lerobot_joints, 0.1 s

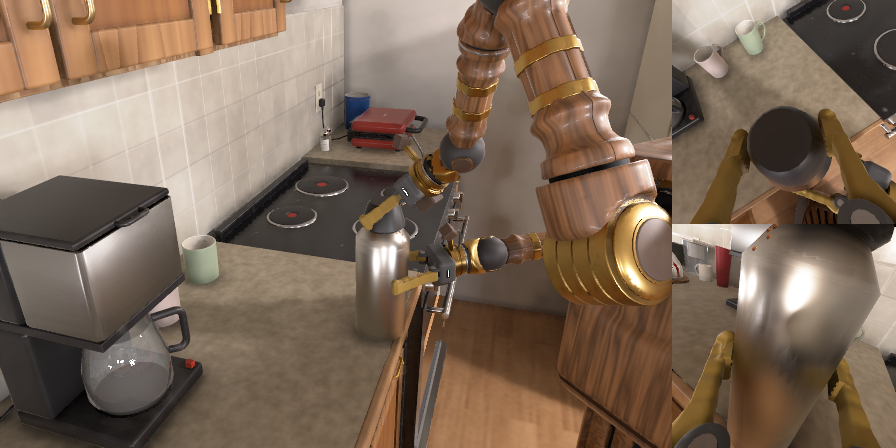R joints 54 7 96 75 -4 -6 58, 497 211 130, 29 95 -8, 96 -29 0, 99. L joints 151 1 15 126 66 35 141, 505 229 260, 64 30 -71, 43 -90 0, 73. Torso joints 569. Camera -250 702 657, 81 -40 -43, -45 -89 -1
{"right_j1.pos": 54.5, "right_j2.pos": 7.2, "right_j3.pos": 96.4, "right_j4.pos": 74.7, "right_j5.pos": -4.0, "right_j6.pos": -6.2, "right_j7.pos": 58.1, "right_grip.pos": 99, "left_j1.pos": 150.9, "left_j2.pos": 0.6, "left_j3.pos": 15.1, "left_j4.pos": 125.7, "left_j5.pos": 66.3, "left_j6.pos": 35.4, "left_j7.pos": 141.5, "left_grip.pos": 73, "t1.pos": 569.3}

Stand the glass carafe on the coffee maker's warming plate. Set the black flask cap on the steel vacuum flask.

{"right_j1.pos": 54.8, "right_j2.pos": 7.3, "right_j3.pos": 96.2, "right_j4.pos": 74.7, "right_j5.pos": -4.1, "right_j6.pos": -6.5, "right_j7.pos": 58.1, "right_grip.pos": 89, "left_j1.pos": 150.4, "left_j2.pos": 1.0, "left_j3.pos": 15.1, "left_j4.pos": 125.8, "left_j5.pos": 65.6, "left_j6.pos": 35.2, "left_j7.pos": 141.9, "left_grip.pos": 63, "t1.pos": 569.2}
